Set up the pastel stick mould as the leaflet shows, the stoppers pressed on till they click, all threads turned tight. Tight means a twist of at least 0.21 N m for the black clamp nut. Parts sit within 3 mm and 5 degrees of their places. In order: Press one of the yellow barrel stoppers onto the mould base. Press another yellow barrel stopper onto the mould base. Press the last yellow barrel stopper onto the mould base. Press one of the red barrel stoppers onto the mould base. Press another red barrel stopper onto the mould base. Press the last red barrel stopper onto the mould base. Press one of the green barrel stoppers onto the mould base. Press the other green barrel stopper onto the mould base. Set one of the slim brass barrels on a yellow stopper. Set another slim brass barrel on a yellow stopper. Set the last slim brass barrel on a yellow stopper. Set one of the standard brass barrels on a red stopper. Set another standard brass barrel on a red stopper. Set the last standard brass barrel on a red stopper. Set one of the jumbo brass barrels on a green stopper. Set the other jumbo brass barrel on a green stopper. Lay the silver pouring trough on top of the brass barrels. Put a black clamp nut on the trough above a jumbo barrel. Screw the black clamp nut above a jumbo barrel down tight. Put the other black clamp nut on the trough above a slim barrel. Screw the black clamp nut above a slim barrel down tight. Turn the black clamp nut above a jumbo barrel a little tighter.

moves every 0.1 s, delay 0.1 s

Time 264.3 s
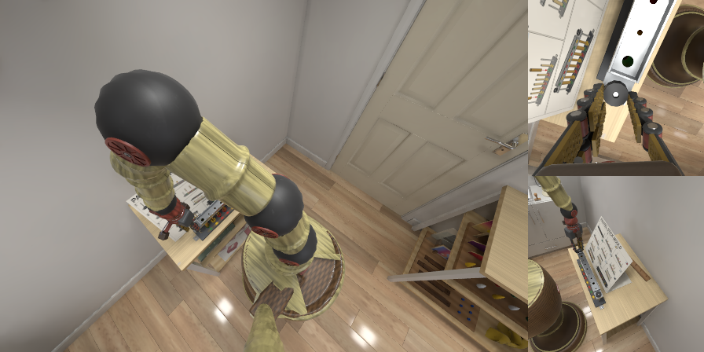C559 R423704312500600500592499461029e469542300

R499498503501547501500
R500498503501537501500
R501498502501520500500
R502498501500508500500
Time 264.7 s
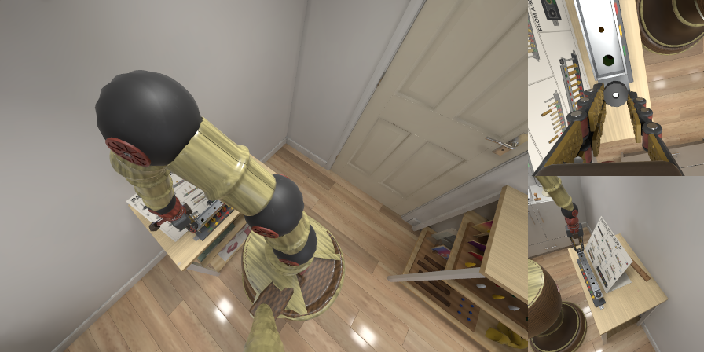C559 R423704313500600500559500420029e468542300

hold
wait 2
R502498501500503500512
hold
hold
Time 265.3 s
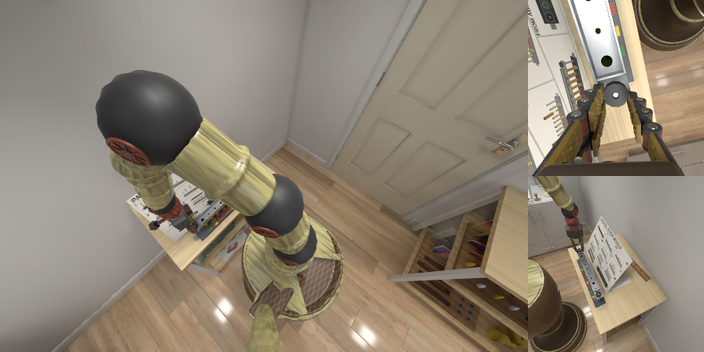C559 R423704313500600500557500418029e469542300

hold
hold
hold
hold
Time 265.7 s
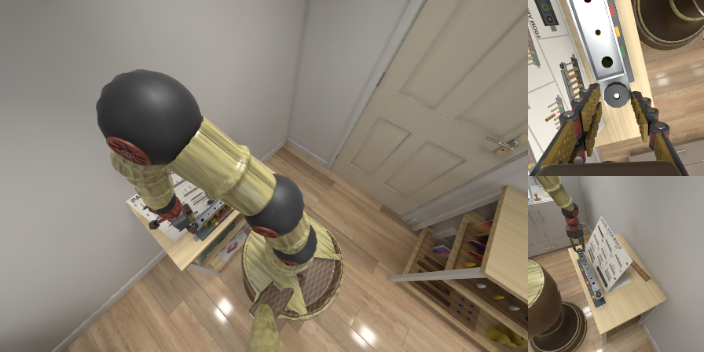C559 R423704313500600500556500417041e469542299

hold
R501494499
R501484500
R502472498500500500519
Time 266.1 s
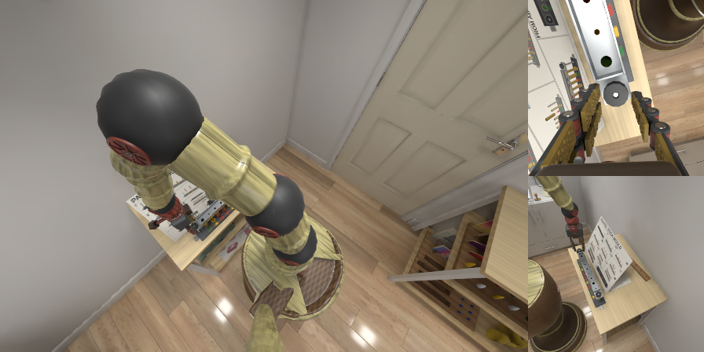C559 R423703312500600500556500417041e469542299

R505462494
R507456488
R509454484
R510455482
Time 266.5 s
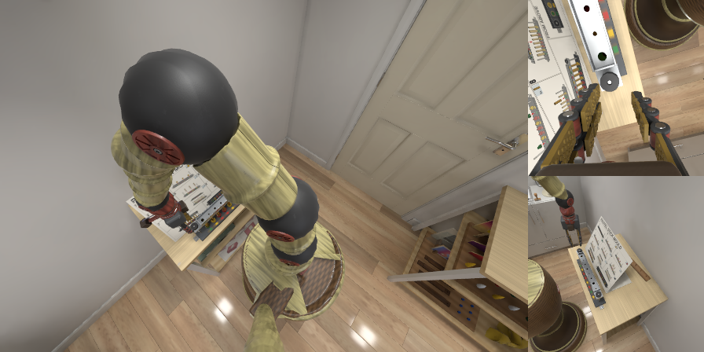C559 R424688309500600500556500417041e481534295

R509456483
R508462485
R506471489
R504482493
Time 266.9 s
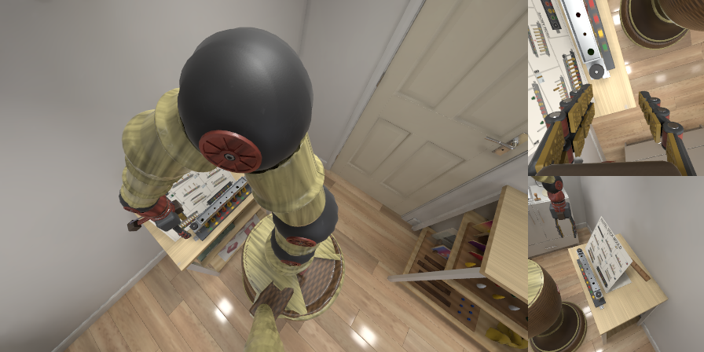C559 R427671303500600500556500417060e498528289

R502491497
R501497499500500500500
hold
R502499500
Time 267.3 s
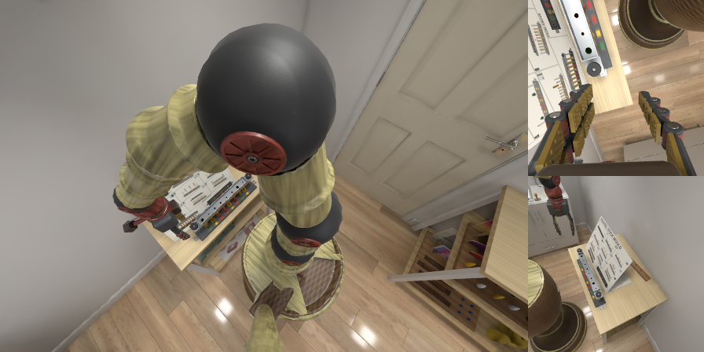C559 R427668301500600500556500417060e502527287

hold
hold
hold
hold
